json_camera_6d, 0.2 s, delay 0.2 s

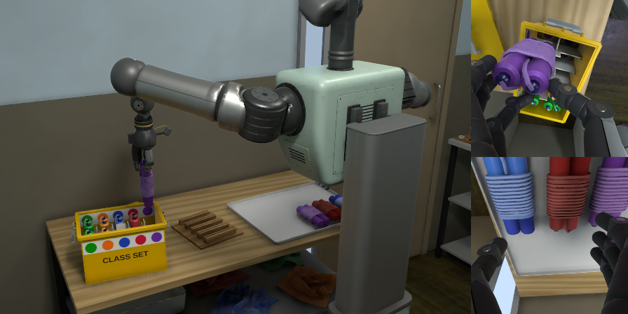R 414 100 2093, -12 89 45, -84 15 -52, 102, tips 0 -61 145, 23 59 147, 0 59 147, -23 59 147. L -299 37 1681, -2 91 42, 48 38 -79, 56, tips 0 6 143, 23 -66 146, 0 -68 146, -23 -26 147. Base. Camera 963, -1 -94 -35
{"right": {"position": [0.414, 0.100, 2.093], "rotation": [0.526, 0.439, -0.728, -0.843, 0.153, -0.516], "gripper": 0.102, "thumb": [0.000, -0.061, 0.145], "index": [0.023, 0.059, 0.147], "middle": [0.000, 0.059, 0.147], "ring": [-0.023, 0.059, 0.147]}, "left": {"position": [-0.299, 0.037, 1.681], "rotation": [0.879, -0.184, 0.439, 0.475, 0.383, -0.792], "gripper": 0.056, "thumb": [0.000, 0.006, 0.143], "index": [0.023, -0.066, 0.146], "middle": [0.000, -0.068, 0.146], "ring": [-0.023, -0.026, 0.147]}, "base": [0.000, 0.000, 0.000]}

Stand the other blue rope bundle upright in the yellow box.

{"right": {"position": [0.464, 0.123, 2.125], "rotation": [0.487, 0.292, -0.823, -0.872, 0.219, -0.439], "gripper": 0.102, "thumb": [0.000, -0.061, 0.145], "index": [0.023, 0.059, 0.147], "middle": [0.000, 0.059, 0.147], "ring": [-0.023, 0.059, 0.147]}, "left": {"position": [-0.299, 0.037, 1.681], "rotation": [0.880, -0.185, 0.438, 0.475, 0.385, -0.791], "gripper": 0.042, "thumb": [0.000, 0.000, 0.140], "index": [0.023, -0.061, 0.148], "middle": [0.000, -0.062, 0.148], "ring": [-0.023, -0.025, 0.147]}, "base": [0.000, 0.000, 0.000]}
